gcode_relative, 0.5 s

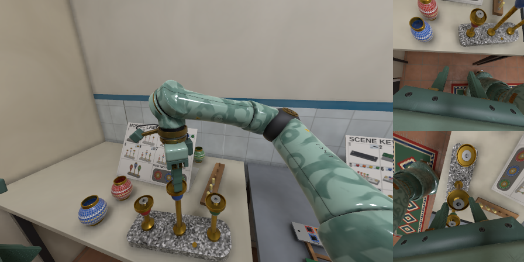R 471 -182 232, 0 0 -100, 95 -32 0, 48. L 483 97 180, 23 -45 -86, -89 -46 0, 45. Base. Head -36 20. Camera 202 -55 481, 76 -55 -34, -59 -81 0

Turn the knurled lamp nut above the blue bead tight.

T1 G91 G1 X0.1 Y-0.7 Z-3.2 A0.0 B0.0 C0.0 S7.6
